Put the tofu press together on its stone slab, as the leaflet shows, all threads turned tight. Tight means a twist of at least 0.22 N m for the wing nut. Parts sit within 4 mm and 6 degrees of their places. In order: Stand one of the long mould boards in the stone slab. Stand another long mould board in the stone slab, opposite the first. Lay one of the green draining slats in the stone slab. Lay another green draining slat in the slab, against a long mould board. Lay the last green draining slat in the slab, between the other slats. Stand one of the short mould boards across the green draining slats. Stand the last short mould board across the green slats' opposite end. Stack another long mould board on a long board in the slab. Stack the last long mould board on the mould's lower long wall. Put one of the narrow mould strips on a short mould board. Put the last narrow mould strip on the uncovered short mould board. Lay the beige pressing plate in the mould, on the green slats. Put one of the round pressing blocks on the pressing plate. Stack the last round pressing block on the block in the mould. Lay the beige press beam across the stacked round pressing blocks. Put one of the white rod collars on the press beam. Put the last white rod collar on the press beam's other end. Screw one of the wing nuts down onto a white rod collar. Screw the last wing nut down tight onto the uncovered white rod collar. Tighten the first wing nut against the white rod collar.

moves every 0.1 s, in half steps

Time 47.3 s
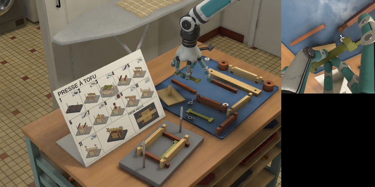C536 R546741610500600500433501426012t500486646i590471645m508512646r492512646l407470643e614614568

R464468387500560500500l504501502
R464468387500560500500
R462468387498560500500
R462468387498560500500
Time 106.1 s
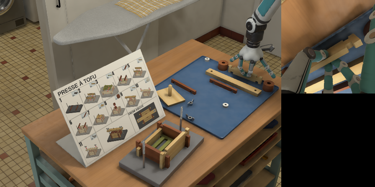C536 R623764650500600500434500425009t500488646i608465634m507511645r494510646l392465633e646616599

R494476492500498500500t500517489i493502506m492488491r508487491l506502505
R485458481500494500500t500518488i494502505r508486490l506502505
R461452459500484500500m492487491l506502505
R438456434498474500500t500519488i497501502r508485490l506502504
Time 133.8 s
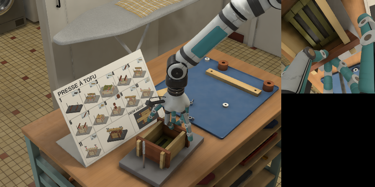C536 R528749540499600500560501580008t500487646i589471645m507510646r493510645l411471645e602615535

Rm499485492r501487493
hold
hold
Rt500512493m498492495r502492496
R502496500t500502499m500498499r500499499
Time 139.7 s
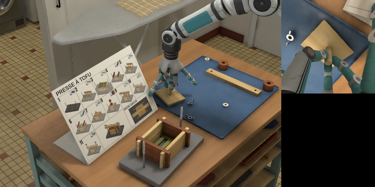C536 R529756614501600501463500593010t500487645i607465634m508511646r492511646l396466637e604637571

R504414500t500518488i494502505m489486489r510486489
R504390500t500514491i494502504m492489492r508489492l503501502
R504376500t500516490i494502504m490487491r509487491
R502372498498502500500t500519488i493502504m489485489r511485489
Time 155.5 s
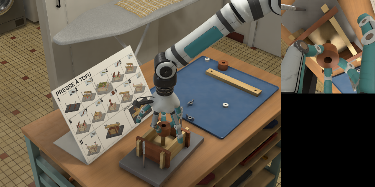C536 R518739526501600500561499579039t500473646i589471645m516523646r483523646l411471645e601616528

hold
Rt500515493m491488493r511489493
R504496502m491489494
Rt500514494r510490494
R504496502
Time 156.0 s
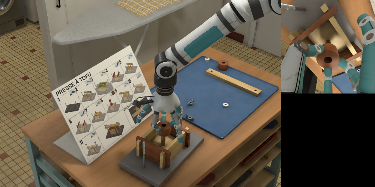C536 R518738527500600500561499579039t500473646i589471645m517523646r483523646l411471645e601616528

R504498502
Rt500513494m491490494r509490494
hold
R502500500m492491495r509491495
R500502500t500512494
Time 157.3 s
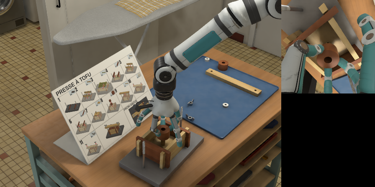C536 R518743527500600500561499579040t500473646i589471645m517523646r483523646l411471645e600619528

R504510500
R504510500
R502508500t500513494m491490494r509490494
R502508502
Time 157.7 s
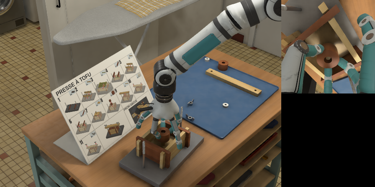C536 R518746527501600500561499579040t500473646i589471645m517523646r483523646l411471645e599621528

R502508502
R504508500
R504508500
R504508500
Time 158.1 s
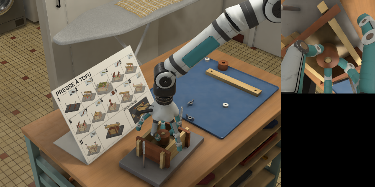C536 R518749527500600500561499579040t500473646i589471645m517523646r483523646l411471645e598622528

R502508500
R502508500
R504508500
R504508500
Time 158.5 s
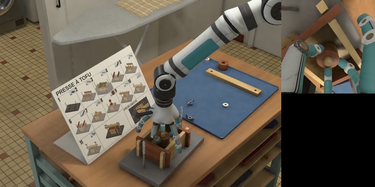C536 R518751527501600500561499579040t500473646i589471645m517523646r483523646l411471645e598624528

R504508500
R502508500
R502510502
R504508502
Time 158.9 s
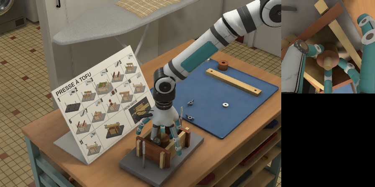C536 R518754527501600500561499579040t500473646i589471645m516523646r483523646l411471645e597626528

R504504500
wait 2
R502500500t500510496m493492496r507492496
R502498500t500504499m497497499r503497499
Rt500499500m501500500r500501500
hold
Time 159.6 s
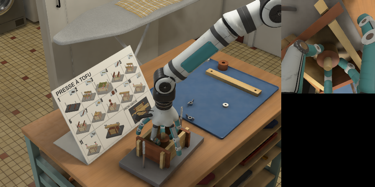C536 R518754527500600500561499579042t500472646i589471645m517524646r482524647l411471645e597626528

Rt500499500m500501500r500500499
R504496500t500499500m500501500r500500499
R504494500t500496500i503499499m501503500r498502500l497499499
R504488500t500492500i510497495m504506500r496506500l490497495
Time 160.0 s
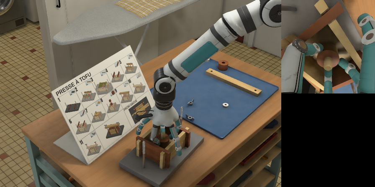C536 R518753527500600500561499579047t500469646i590470644m518526646r481525646l409470644e597626528

R504470500i513496493m504505500l487496492
R504450502t500496500i513496492l487496492
R504424502i512496492m501501500r499501500l488496491
R506404508i510497492l490497492
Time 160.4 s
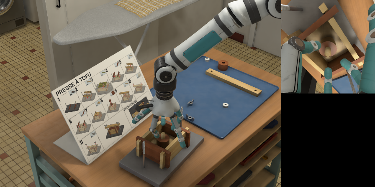C536 R518740527500600500561500579058t500463646i606465635m522530647r478530646l394466635e600619528

R519402533500498500500i508497493l492497493
R536416561
R549456586i503499497
R557496600i502500499
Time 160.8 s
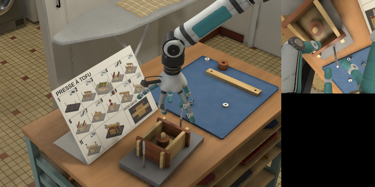C536 R526727542500600500561500580058t500463646i612463630m522530647r478530646l388463629e609606533

R560516606500498500500
R560520606500496500500
R560524606
R560524606
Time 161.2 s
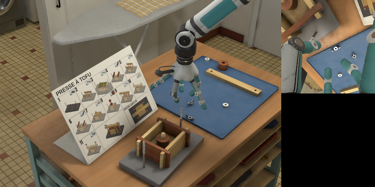C536 R539732565500600500559500581058t500463646i613463629m522530647r478530646l388463629e613602545

R560522606500498500500
R560522606
R560524606502498500500
R560524606
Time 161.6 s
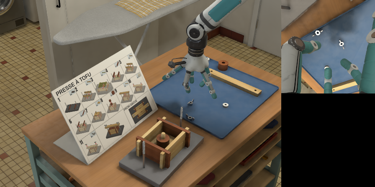C536 R552738589500600500558501582058t500463646i613464629m522530647r478530646l388463629e617603557

R558522606502498500500
R560522606
R560524606500498500500
R560522606
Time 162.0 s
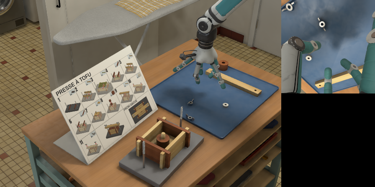C536 R565743613500600499557501582058t500463646i613464629m522530647r478530646l388463629e621606569

R560524606502498500500
R558522606502498500500
R560524606
R560524606502498500500
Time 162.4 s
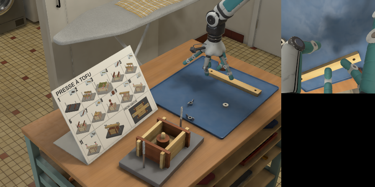C536 R578749637500600499556501583058t500463646i613464629m522530647r478530646l388463629e626613583

R561524604
R559522604
R557522602500498500500
R555522594
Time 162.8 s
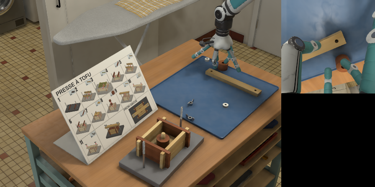C536 R590754660500600499554501584058t500463646i613464629m522530647r478530646l388463629e633623595

R547520580502498500500
R538518565
R526518547
R517518529
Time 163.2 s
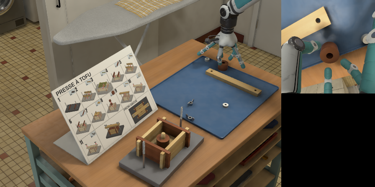C536 R598759673500600499554501584058t500463646i613464629m522530647r478530646l388463629e637633602

R508512512
R504502502
hold
hold
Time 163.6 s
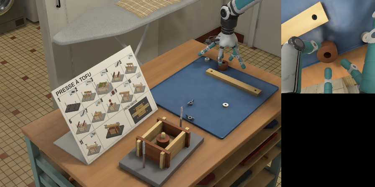C536 R598760674500600500554500584058t500463646i613464629m522530647r478530646l388463629e638635603

hold
hold
R500498496
R498498496
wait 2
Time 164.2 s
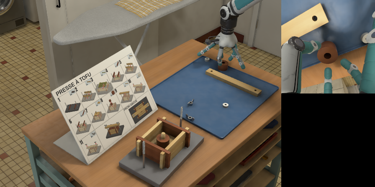C536 R598760674500600500554500584058t500463646i613464629m522530647r478530646l388463629e637635603

hold
R504506498
R506516496500500498500
R506520496
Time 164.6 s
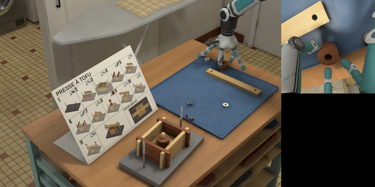C536 R599763674501600500554500584058t500463646i613464629m522530647r478530646l388463629e637636603

R502516498
R502508500
hold
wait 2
Rt500503500m498497500r502498500
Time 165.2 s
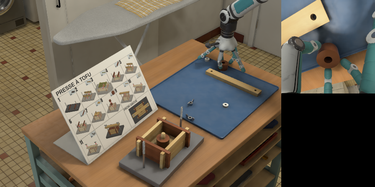C536 R599765674501600500554500584058t500463646i613464629m522530647r478530646l388463629e637638604

Rt500507500m497496500r504495500
Rt500505500m497496500r505493500
Rt500505500m497496500r502496500
Rt500504500m497496500r502496500
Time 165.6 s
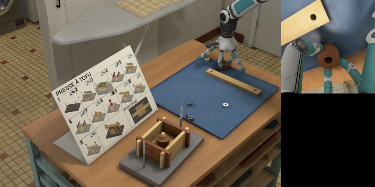C536 R599765674501600500554500584046t500469646i613464629m519526647r482524646l388463629e637638604

Rt500501500m500499500r500500501
Rt500508496i499500501m495493497r505494497l502501502
Rt500517491i496501504m491487493r510487493l505502505
R498486494t500522488i493502506m488483490r512484490l506502505
